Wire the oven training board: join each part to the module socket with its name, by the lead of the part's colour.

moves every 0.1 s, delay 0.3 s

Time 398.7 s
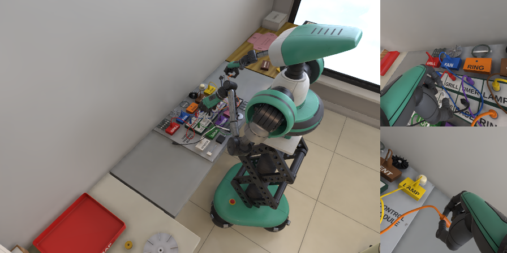C548 R572751582494600501415494552001t518535606i519558608m506545563r490543556l478542551e677680568 L528751506496600507599503515016t517475606i517431607m506457573r490460564l478460557e563741430

R473497482486489510500t501512494i501487492m500501499 L494492495500518510500
R468497476485490509500t501510495i501489493r500501499 L495494496500519509500
R463496471485491508500t501508496i500490494 L495496497500519509500l500501501
R459497467485493507500t502507497i500492495 L495498498500518509500
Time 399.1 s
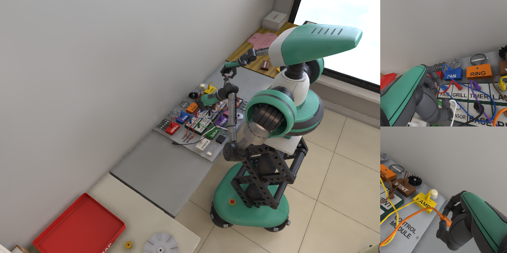C548 R562749576479596479408488538001t518535606i520558608m506545563r490543556l478542551e676683569 L524744503483598509598518487017t517475606i517431608m506456574r490460566l479460559e557741419

R457498466486496505500t501507498 L494500498500518510500
R456498465488498504500 L494500498499518510500
R457498464489500503500t501508496 L494500497499518510500
R457498464490502502500t501510495i501490494 L493500497499518510500e483485468
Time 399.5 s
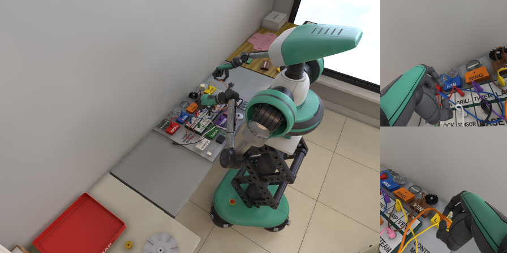C548 R546747563473587458406486531002t518534606i519558608m506546562r490544556l478542551e665700568 L521743503473595514588530463017t517475606i517431608m506456574r490460566l478461560e551739407

R457498464491504501500t502511494i502489493 L492500496499518510500e482482467
R457498463492506500500t502513494i503488492 L491500496499518510500
R458499463492508500500t502514493i503486491 L490500495499518510500
R459503464491511500500t502516492i503485490 L489500495499518510500
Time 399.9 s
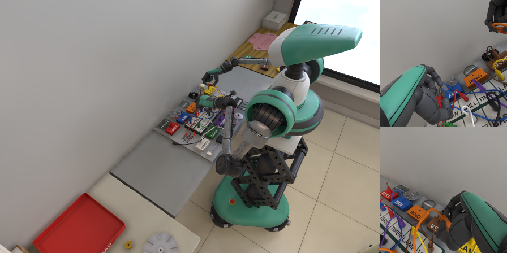C548 R530746551470580447407487533002t518534606i518557608m506546562r490544555l478542551e654709566 L519743502465592519573540444017t517475606i517431608m506456574r490460566l478461560e547735398

R462512465491513500500 L489500494499518510500
R468522470491516500500 L489501493499517510500
R478530477492517500500 L488501493498517510500
R488531487493515500500e495523470 L487501492498517511500
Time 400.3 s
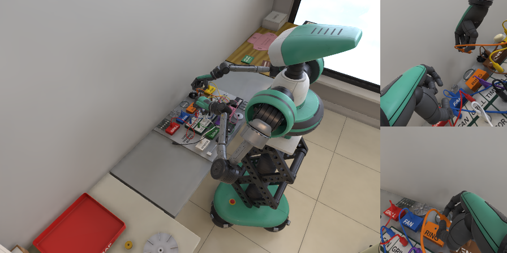C548 R513747536464573442411492546002t518535606i519558608m506546562r490544555l478542551e638719560 L514743501458586528550548428017t517475606i517431608m506456574r490460566l478461560e540727386

R496526494496510500500e500515481 L485500491498517511500
R500518499t502514493i503486491 L484502489497517511500
Rt501509496i502490494 L483503488497517511500
R500502501t500506497i501493495 L482504485496517511500
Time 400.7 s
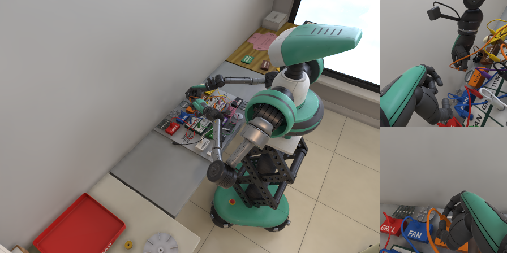C548 R503758528451566443423498564002t518535606i519558608m506546562r490544555l478542551e631731546 L508743498452579537520551417017t517475606i517431608m506456574r490460566l478461560e534713374

L481505481495516511500
L480506477494513510500
Ri502492496 L479508475494510508500
L480509473493506505500
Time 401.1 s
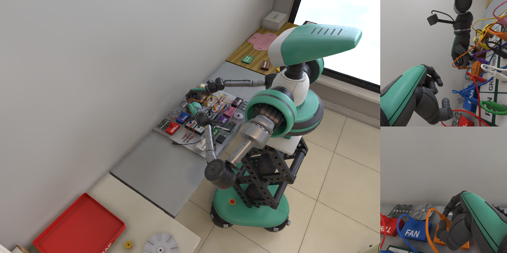C548 R503760528451566444424498565002t518534606i518558608m506546562r490544555l478542551e631732545 L501744493449574544496548413017t517475606i517431608m506456574r490460566l478461560e531704368

L480510470493503503500
L481510469492500501500
L483510469492498499500
L485509472491495496500
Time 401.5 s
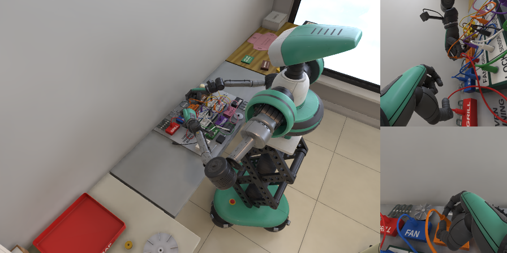C548 R503760528451566444424498565002t517534606i519558608m506546562r490544555l478542551e631732545 L492748482447573543480538410017t517475606i517431608m506456574r490460566l478461560e530691362

L487510474491492494500
L488512477491490492500
L492519480490490490500
L495524486491489489500
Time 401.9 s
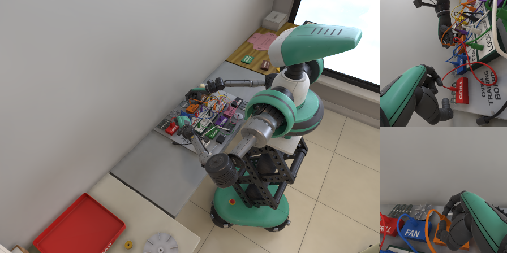C548 R503760528451566444424498565002t517534606i519558608m506546562r490544555l478542551e631732545 L486751471447578533484529406017t517475606i517431608m506456574r490460566l478461560e530684361

R500500500 L498530491492489488500
L499531494494491490500
L499525498496495494500
L500516499498497498500
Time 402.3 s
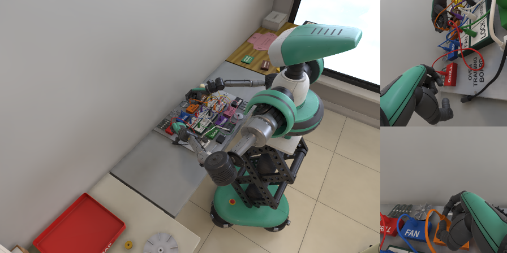C548 R503760528451566444424498565002t517534606i519558608m506546562r490544555l478542551e631732545 L483760463455588515502518402017t517475606i517431608m506456574r490460566l478461560e529682361

hold
hold
hold
hold
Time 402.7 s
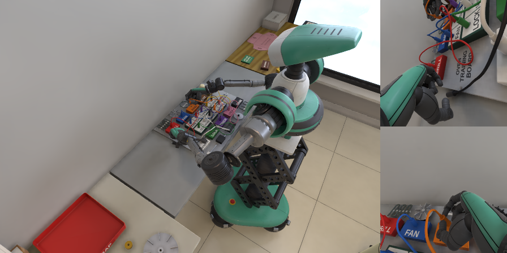C548 R503760528451566444424498565002t517534606i519558608m506546562r490544555l478542551e631732545 L482769462461592507510512401017t517475606i517431608m506456574r490460566l478461560e527686364

R501502500
R502505500t502506498i500493496
R503507500t502505498
R502506500i501494496
R501503500t501505498
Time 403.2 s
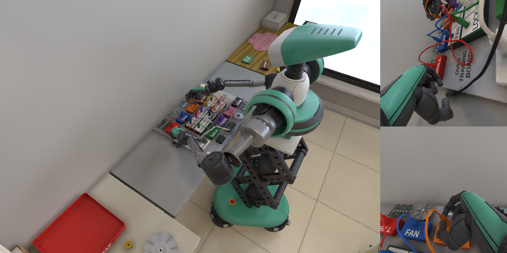C548 R504761528451566444424498565002t517534606i519558608m506546562r490544555l478542551e631732545 L482769462461592508510512401017t517475606i517431608m506456574r490460566l478461560e527686364

Ri501495497
hold
hold
R499501501 L500498499496502498500t499506501i499494500
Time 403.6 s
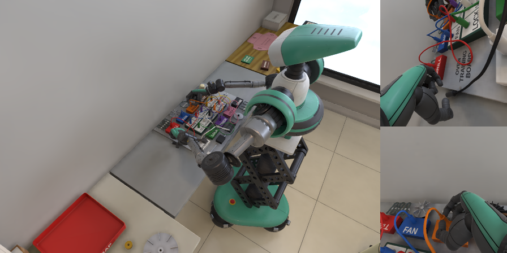C548 R504763528451566444424498565003t519534607i519557607m506546562r490544555l478542551e632732545 L482769462461592508510512401017t517475606i517431608m506456574r490460566l478461560e527686364

R498502502 L500496498492503496500t498509503i498489503
R497504502 L499494497491504495500t497515511i498485511
R497505501 L500494496491504495500t499514514i499489513
R498505500 L500494496490504495500e494494505
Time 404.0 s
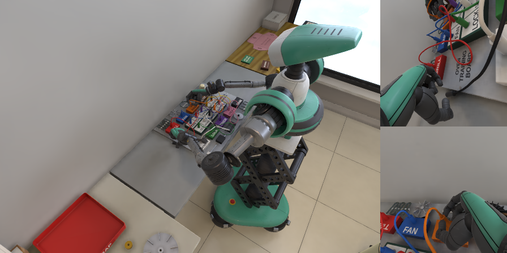C548 R504763528451566444424498565003t519534607i518558607m506546562r490544555l478542551e632732545 L482769462462592506509511401019t517477606i517429608m506456574r490460566l478461560e527686365

R499504500 L500494497490504494500t499504505i500497504
R500503501 L500494497490504494500t499501502
R502503502t499504498 L501495497490504495500t500500501
R503503503t499506498i501494497 L500494497490504495500
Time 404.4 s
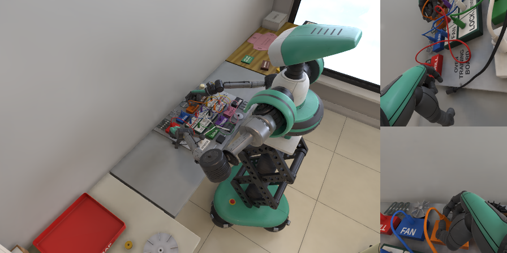C548 R503765528451566444424498565003t519534606i518558607m506546562r490544555l478542551e630732544 L483766460468595494503495400044t515494621i515413622m506456574r490460566l478461560e524684367

R505502504501501499500t499507497i501493496 L500495497491504495500t501501499
R505502504t500508497i502492496 L500499499t499501499
R506503504t500509496i502491495 L500504499498501499500
R504503503500500499500t500510495i502490494 L500508499t499500500
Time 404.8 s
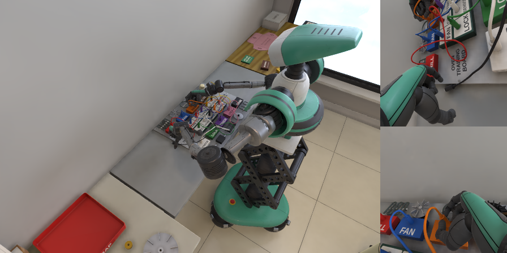C548 R503765529450566444424498565003t519534606i518557607m506546562r490544555l478542551e631732545 L483765458474595484497483402045t515494623i515411623m506456574r490460566l478461560e522684369

Rt499511495i501489494 L500509500t501500500
L501509501
R502503502 L500508500
L499506496t499500500
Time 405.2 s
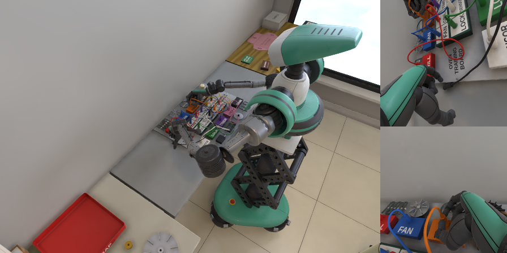C548 R504765530450567445424498565003t520534606i519558607m506546562r490544555l478542551e632732545 L483765457476595480495478403046t514495622i515411623m506456574r490460566l478461560e521684371

L498504492
L497504488
L496505485
R501503501 L495506483
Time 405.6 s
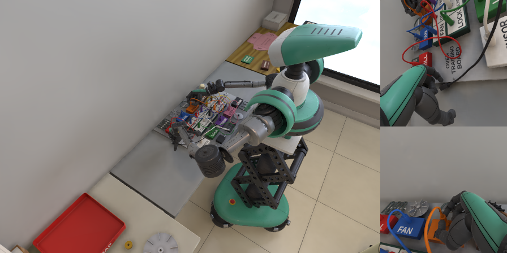C548 R505765530451567445424498565003t520534606i518558608m506546562r490544555l478542551e632732545 L483769457476595481494479402046t515495622i515411623m506456574r490460566l478461560e521685371

L495504485i501502500
L497494491
L499488497499499500500t502499498
L500489502503497502500t501494492
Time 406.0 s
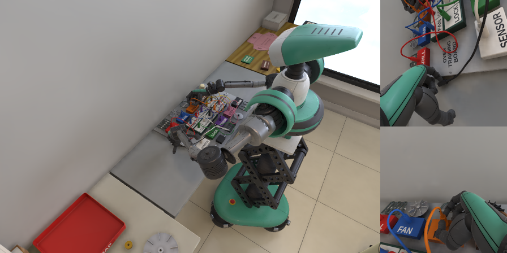C548 R505765530451567445424498565003t520534606i518558608m506546562r490544555l478542551e632732545 L481770452476595481494479402047t514495622i514410622m506456574r490460566l478461560e523684369

L500497504506495504500t502487485
L500502503509494505500t502488487
L500502504509494506500t502490493
L500502503509494506500t500499499i500504497
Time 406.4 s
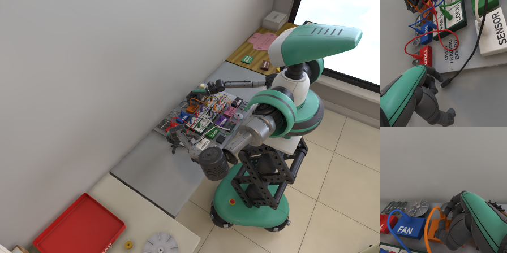C548 R504765530451567445424498565003t520534606i518558608m506546562r490544555l478542551e632732545 L481767450475595483497481402041t515490616i515412622m506456574r490460566l478461560e524682366

Rt498510495i503489493 L500502503509494506500t499499500i500511495m500500499r500500498l501500499
L500503503510494505500t500498500i500503493m500500501r501500500l501500500
L500503504510494505500i500505488r500500501
L500503504509493505500i501507491m500500501r500500501
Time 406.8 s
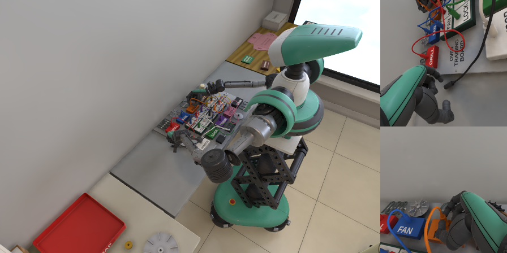C548 R504765530451567445424498565003t520534606i519558608m506546562r490544555l478542551e632732545 L480768452469595492507494400029t517480607i515415620m506456574r490460566l478461560e527682363

Rt500512494i496492496 L500503504509494505500i501509495
Li501507499
hold
Ri501489494 Lt500500499i501503498m500500499r500500499l500500499
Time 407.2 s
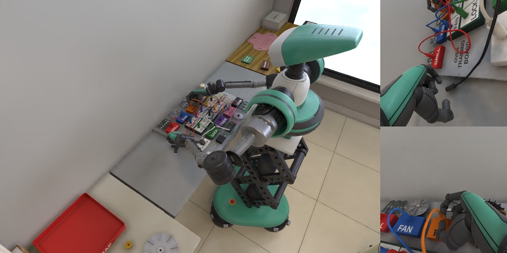C548 R505765530451567445424498565002t518534606i524556607m506546562r490544555l478542551e632732545 L480769454463593502516508402022t517477607i516425608m506456575r490460566l479461560e528683362

Lt500495498i501508497m500500497r500500497l500500498
Lt500499500i500501500m500500499r500500499l500499500
Lt500498500i500502500l500499500
Lt500501501i499496501m500500502r500500502l500500501
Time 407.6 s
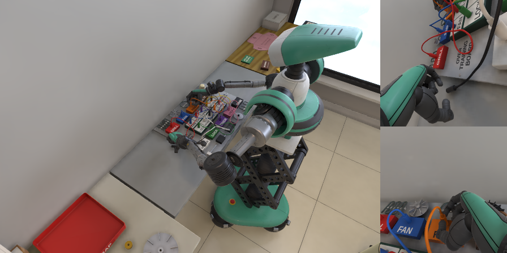C548 R505765530451567445424498565003t518534606i519558608m506546562r490544555l478542551e632732545 L480769454461592504517512402019t517477606i517431607m506456575r490460566l479461560e529683362

Lm500500501r500500501
hold
L500500501500499500500
R501502502504500497500 L500502503500496500500
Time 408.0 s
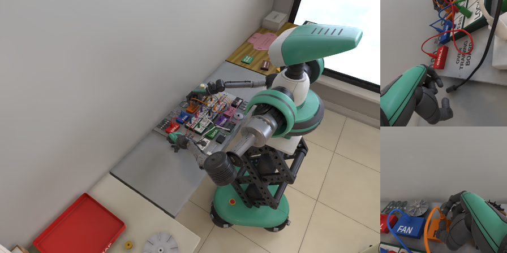C548 R505765530451567445424498565003t519534606i520557608m506546562r490544555l478542551e632732545 L480769454461592504517512402015t517475606i517432607m506456574r490460566l479461559e529683362

R502502502507500494500 L500505506500492500500
R502503502506500495500 L500507508500490501500
R501505501 L500507508500490501500
R501506501 L500511506500493500500
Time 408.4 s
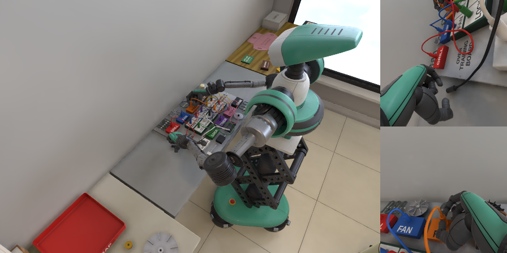C548 R505765530452569446424498565003t519534606i520558608m506546562r490544555l478542551e632732545 L480769455461592503519512403016t517475606i517431607m506456574r490460566l479461559e528683362

R501507502 L500515504
L499515501
L500511501
L500506500
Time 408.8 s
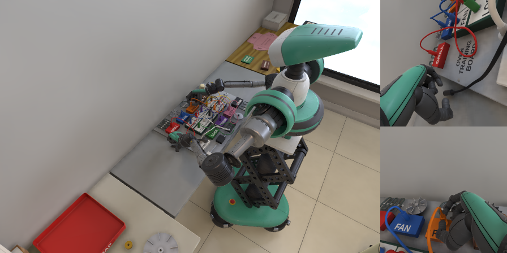C548 R505766530454573449424498565003t519534606i520558608m506546562r490544555l478542551e631732545 L480774457461592499532512406016t517475606i517431607m506456574r490460566l479461559e527689365

hold
hold
R500505501 L499502501t502499501i500502500
R500506501 L499501501t502500501i500501500
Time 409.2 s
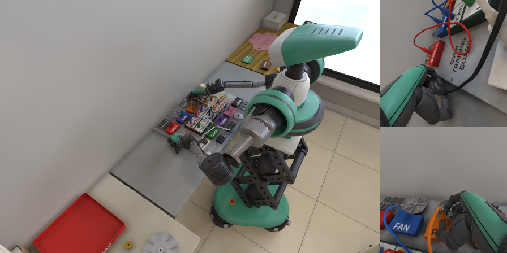C548 R505766530454573449424498565003t519534606i520558608m506546562r490544555l478542551e631732545 L480777458460592499532512406016t516475606i517431607m506456574r490460566l479461559e527691366

Lt502496500i501504499m500500499r500500499l500500499
Lt502492498i501507497m500500497r500500497l500500497
Lt502492498m500500497l501500497
Lt501492498i501507498m500500497r500500497l501499497
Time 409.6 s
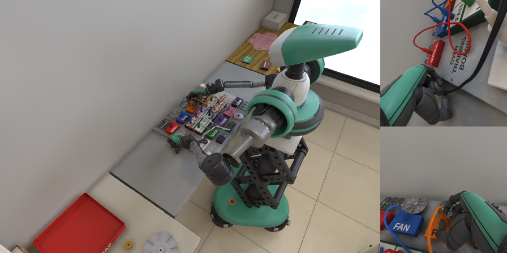C548 R505766530454573449424497565003t519534606i520558608m506546562r490544555l478542551e631732545 L480777458461592498532512406015t516475606i517432607m506456574r490460566l479461559e527691366

Lt501493499i501506499m500500497r500500497l501499498
L500499500t500497500i500503500m500500497r500500497l500500498
Lt500497499i500504499m500500497r500500497l500500498
L499500500t500496499i501506499m500500497l500500498
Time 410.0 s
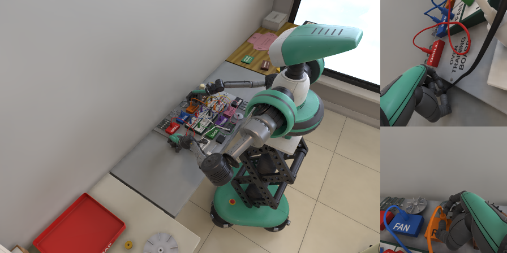C548 R505766530454573449424498565003t519534606i520558608m506546562r490544555l478542551e631732545 L480777458461592499532512406003t518465604i518439605m506456570r490460562l479460556e527691366

Lt500495499i501507498m500500497r500499497l500499498
Lt500494498i501507497m500500497l500499498
L499498501t501493497i502508496
L499495501m500499498r499499499l500499499
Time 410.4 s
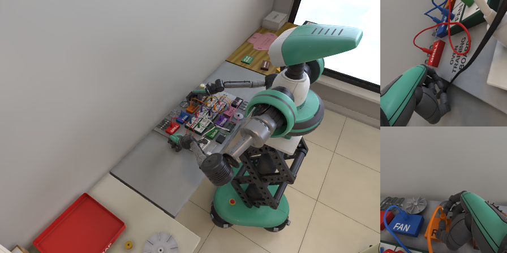C548 R505766530454573449424498565003t519534606i520558608m506546562r490544555l478542551e631732545 L480777458460592499532512406002t518465604i518440606m507456567r490460559l479460553e527691366

L500494501t501492497
L500497500i501509496m500499499r500499499
Li501509495r500498499
Li501510495
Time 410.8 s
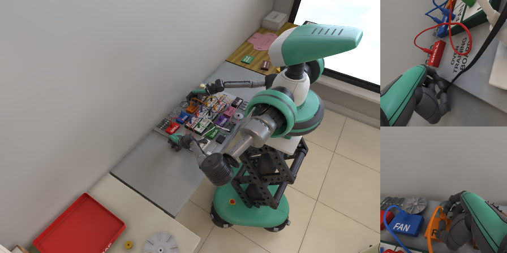C548 R505766530454573449424498565003t519534606i520558608m506546562r490544555l478542551e631732545 L480776458460592499532512406002t518465605i519440607m507456563r490459557l478459551e527690366

Lt500491496
Rm500500501 Li502510494
R501504501t500509496i500492495m500499503r500498502l500499501 Lt501491496
R501503501501499498500t499502499i499499498m500499506r500499503l501498505
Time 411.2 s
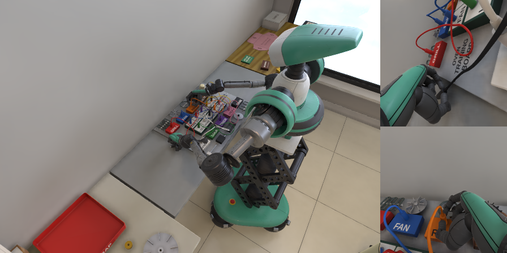C548 R505766530454573449424498565003t519534606i520558608m506546562r490544555l478542551e631732545 L480775458460592499532512406002t518464605i519440608m506455563r490457556l478458551e527690365

R501503501505496496500t499497501i498504500m500498508r500498508l500499506 Li501511493
R500502501509492494500i498505500m500500506r500499505l501498507
R499500500512489494500t498497501i498505501m500500506
R499497499513489494500t499499500r500500502
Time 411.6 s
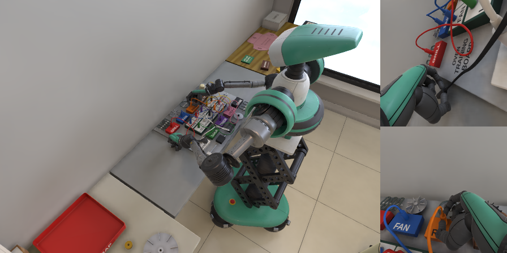C548 R505766530456574449423498564003t519534606i519559607m506544567r490542558l478540554e630731546 L480775458461592499532512406002t518464606i519440608m506455563r490457556l478458551e527690365

R500493499513489493500i500501500m500500502
R500488498512489492500i500499500r500500502
R499482499512489493500
R499481499512489493500r500499501
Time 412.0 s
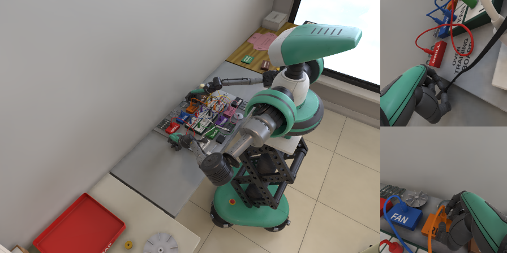C548 R506767531469585457415496552008t517531607i518564608m506544574r490541564l479539559e625727550 L480775458461592499532512406002t518465606i518440608m506455563r490457556l478458551e527690365

R499486500513488493500r500499501
R499493500512489493500
R500498500509491494500
R500499500506494496500
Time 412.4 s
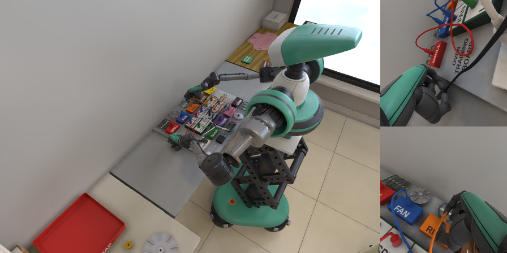C548 R506761531484594469408497538008t517531607i518563608m506544574r490540565l479539559e619721554 L480775458461592499532512406002t518465606i518440608m506455563r490457556l478458551e527690365

hold
hold
R499500499505500499500t500503500i500497500
R499501498509500498500t500502499i500497499
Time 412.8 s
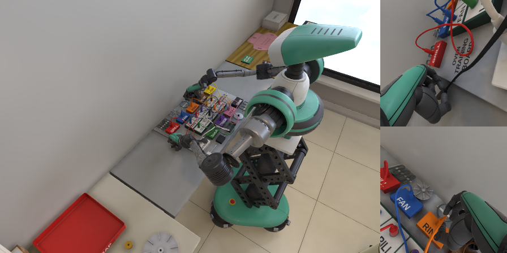C548 R506760531494598479404500527008t517531607i518563608m506544574r490540566l479539559e616718554 L480775458461592499532512406002t518465606i518440608m506455563r490457556l478458551e527690365

R499501497511500497500t500502500i500498500
R500502498510500497500t500503500i500496500e492496499
R500503499507500499500t500503500
R500505500t500503500
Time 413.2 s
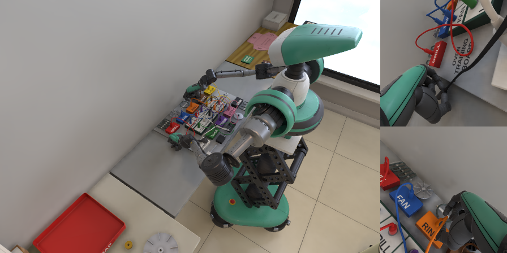C548 R506761531496599485404500527005t517532607i518561608m506544574r490540566l479539559e614718554 L480775458461592499532512406002t519465606i518440608m506455563r490457556l478458551e527690365

R501505500t501502498i501497498
R501506501t500499500i500499500
R501509501t500499499i500498499
R501515501t500503499i500495498m500500498r500500498l500501498
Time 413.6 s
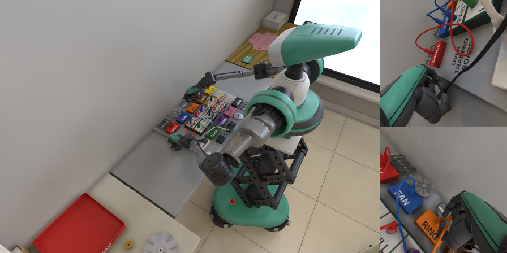C548 R506762531498600495404500527000t517536607i518558608m506544574r490540566l479539559e612717553 L480775458461592499532512406002t519465606i518440608m506455563r490457556l478458551e527690365

R501521501t501506498i502493497m500500497r500500497l501500497
R502524501m500500497r500500497l501500497
R502521501t501507499i501493498m500500497r500500497l501500497
R501521500t500508498i500492497m500500497r500500497
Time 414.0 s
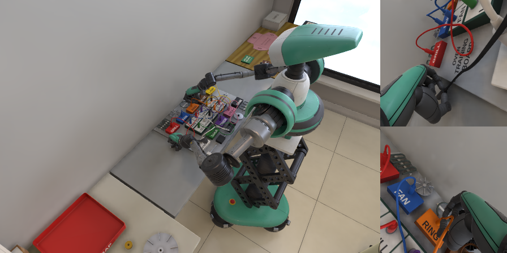C548 R506763531497600495404498527000t518536604i519556606m506544573r490540565l479539559e612718553 L480775457460592499532512406002t519465606i518440608m506455563r490457556l478458551e527690365

Rm500500497r500500497l500500498 Lt499491496
Rm500500497r500500497l500500498
Rm500500497l500501498
hold
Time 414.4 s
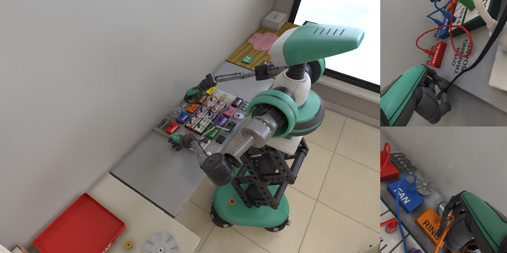C548 R506765531496600495404497527000t517536603i519556605m507544569r491540561l479539555e613718552 L481775457460592499532513406002t518465606i518440608m506455563r490457556l478458551e527690365

Rm500500497r499501498l500501499
hold
R501515501t501506500i501493499m500500499r500501500 L497494502
R501507501t500498503i499502501m500500505r500500503l501499503 L497483502501499499500
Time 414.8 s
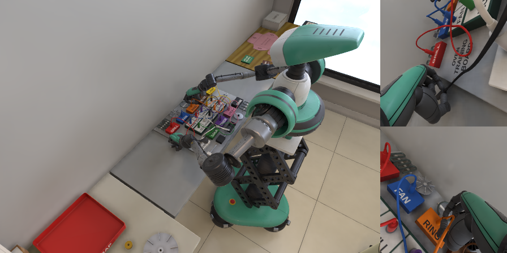C548 R506765531496600495404497527000t517536602i519556605m507544565r491540558l479540553e613718552 L481775457460592499532513406002t517465606i518441607m506455563r490457556l478458551e527690365

R501503502t500491504i499510503m500499509r500499507l500499504 L497470501506498496500
R502501505t499490504i498510503m500500509l500499506 L499460501511496492500
R503496508t500492503r500500504 L502453502515495489500
R504487510t500494502i499503500r500500502 L508451504516495488500
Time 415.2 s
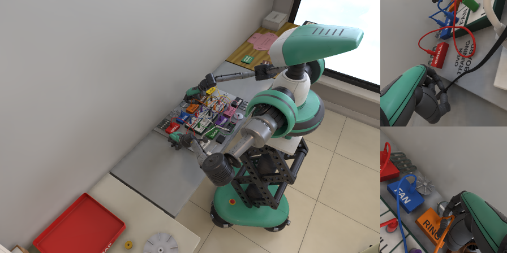C548 R506765531497600495404499527000t517536603i519557605m507544567r490540559l479540554e613718553 L480771458461592499533513406002t517465606i518441607m506455563r490457556l478458551e528686363

R505475515500501500500t500498500r500500502l500500502 L513451506515496489500
R508466522499502500500i500501500e509485517 L516451509512497489500
R515462530497506502500t500501500 L518451510511499488500
R522463537495510505500 L520450510510500488500
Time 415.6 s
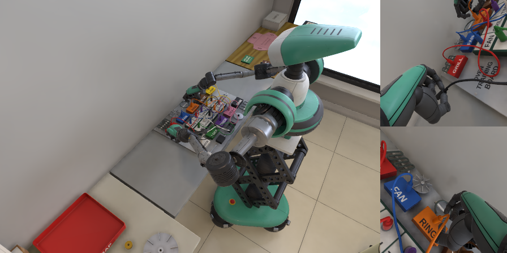C548 R507763534498600495404500527013t517527606i517566608m507544574r490540565l479539559e614717554 L482755459473595514540524412002t517465606i518441607m506455563r490457556l478458551e531678359

R531473540493513506500 L521450510509500488500e514485490
R537483542492514507500 L521451511509500488500
R541492542492514507500 L520452511508500487500
R543497541492514507500 L520453510507501486500
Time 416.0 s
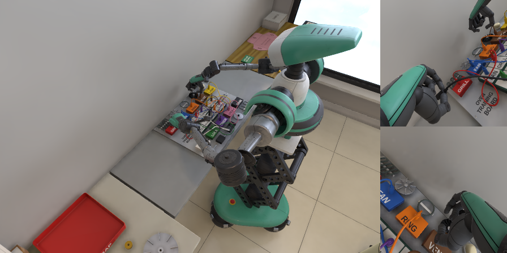C548 R514747547493599491407497536014t517527606i517567608m507544574r490540566l478539560e625712563 L490732463490595530547531417002t517465606i518441607m506455563r490457556l478458551e538667353

R544498541492513507500 L520454511506502486500
R544497541492512508500e558475509 L519456511505502486500
R544496541491512508500e556466507 L519460513504502486500
R544495541491511508500 L519463514503502486500
